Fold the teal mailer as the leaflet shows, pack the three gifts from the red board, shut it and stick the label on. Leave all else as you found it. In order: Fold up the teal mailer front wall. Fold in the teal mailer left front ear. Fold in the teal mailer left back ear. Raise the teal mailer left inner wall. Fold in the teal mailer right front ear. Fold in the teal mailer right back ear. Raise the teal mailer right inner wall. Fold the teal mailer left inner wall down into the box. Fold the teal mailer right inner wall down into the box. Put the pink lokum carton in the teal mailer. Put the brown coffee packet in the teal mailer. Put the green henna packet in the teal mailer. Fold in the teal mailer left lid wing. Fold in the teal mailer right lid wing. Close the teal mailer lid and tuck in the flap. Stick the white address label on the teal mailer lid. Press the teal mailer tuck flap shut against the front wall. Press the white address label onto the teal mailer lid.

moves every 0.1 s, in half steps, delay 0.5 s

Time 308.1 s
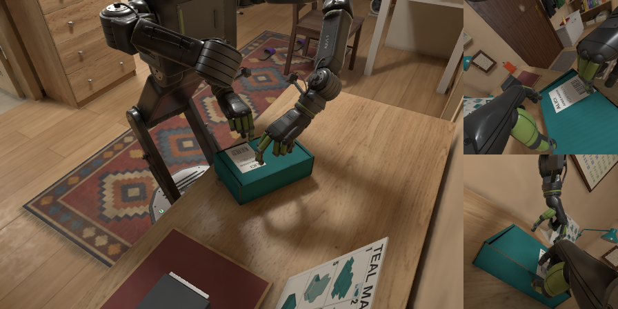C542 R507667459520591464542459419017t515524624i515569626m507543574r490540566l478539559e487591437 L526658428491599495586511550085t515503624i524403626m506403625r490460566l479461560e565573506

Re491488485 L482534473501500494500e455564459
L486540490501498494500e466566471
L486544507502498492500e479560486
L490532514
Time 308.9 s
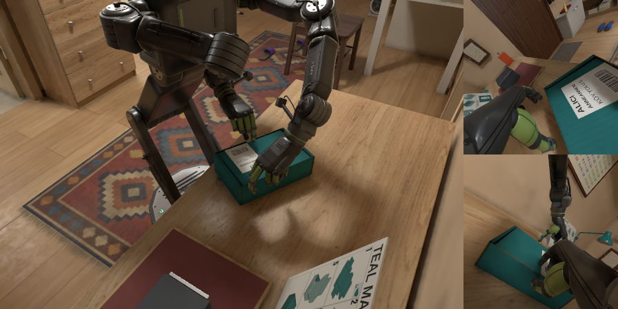C542 R508668459521589460541454421017t515524624i515569626m507543574r490540566l478539559e492591444 L520669413498600500585502552085t515503624i524403626m506403625r490460566l479461560e554587493

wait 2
R497494495
R497492495
hold
R497496497
hold
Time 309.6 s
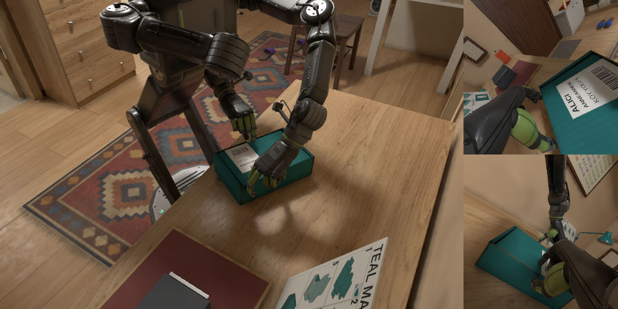C542 R508668460521589460541454421017t515524624i515569626m507543574r490540566l478539559e492591444 L520672414500600500585500552085t515503624i524403626m506403625r490460566l479461560e554590493

hold
R498496500 L499500504
R502496500497500497500 L503500505500498498500 B499500498
R504496499497498497500 L507500506 B498500495
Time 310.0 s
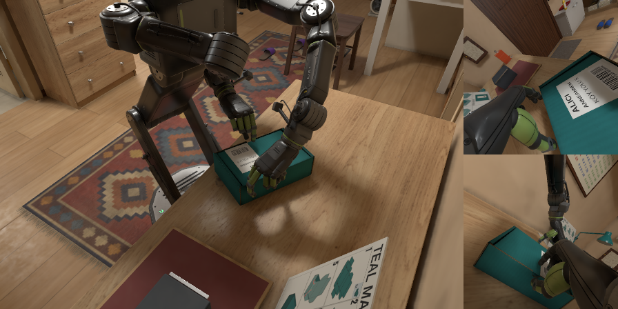C542 R508667459521589460541454421017t515524624i515569626m507543574r490540566l478539559e491590444 L520672414500600500585500552085t515503624i524403626m506403625r490460566l479461560e554589493

R508498500496498499500 L511498507500496500500 B497500492
R510498502498496500500 L517498506500496500500 B496500490
R514500503500496500500 L523500508500496500500 B495501488
R517504504500494500500 L525500508500494500500 B495501485
R521504505500494500500 L531500510500492498500 B494501483
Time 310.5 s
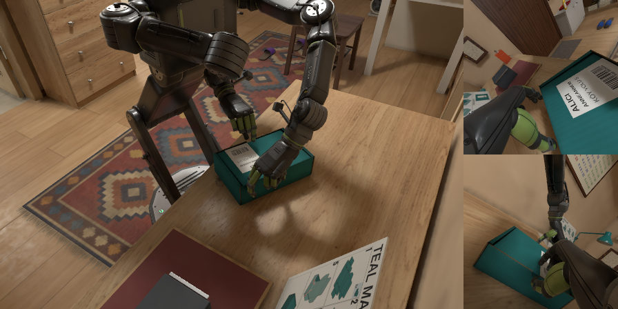C542 R509667459522589460541454421017t515524624i515569626m507543574r490540566l478539559e491590444 L520672414500600500585500552085t515503624i524403626m506403625r490460566l479461560e554589493

R521504505500492500500e497476495 L535500509500492498500 B493501482
R523502506500492500500e497476495 L535498509498492500500 B492501481
R525502506500492500500e496478493 L538498512498492500500 B492501479
R527502507500492500500e496480493 L541500510500492498500 B492501478
